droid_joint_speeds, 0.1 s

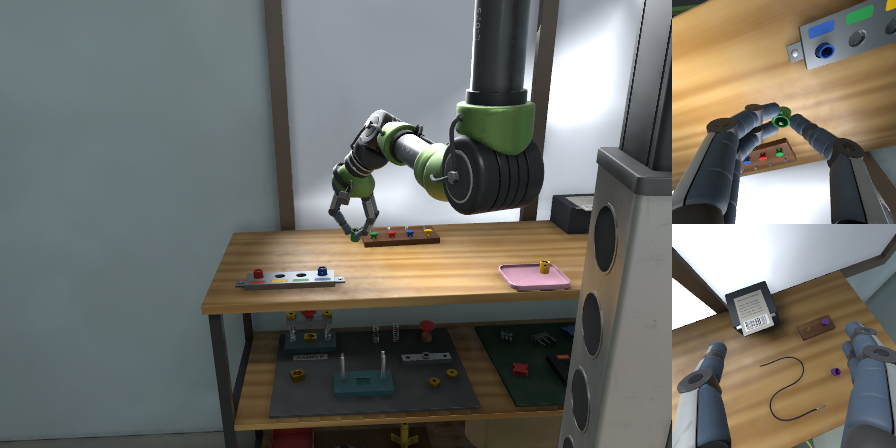R joints 2 -3 106 43 -64 70, 606 -174 203, 71 -6 -71, -9 -100 0, 126, tips 0 -75 146, 12 74 147, -12 74 147. L joints 28 -8 104 -31 -62 -119, 424 452 101, 18 3 -98, 18 98 6, 10, tips 0 15 145, 12 -13 147, -12 -13 147. Torso joints 736. Base. Camera -615 285 494, 92 18 -34, 18 -98 -3

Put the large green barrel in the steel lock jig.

[0.00, 0.00, 0.00, 0.00, 0.00, 0.00, 0.00, 0.000, 0.000, 0.000, 0.000, 0.000, 0.000, 0.000, 0.000, 0.000, 0.51, 0.36, -0.35, 0.08, -0.37, -0.21, 1.00, 0.000, 0.000, 0.000, 0.000, 0.000, 0.000, 0.000, 0.000, 0.000, 0.000, 0.000, 0.000, 0.00]
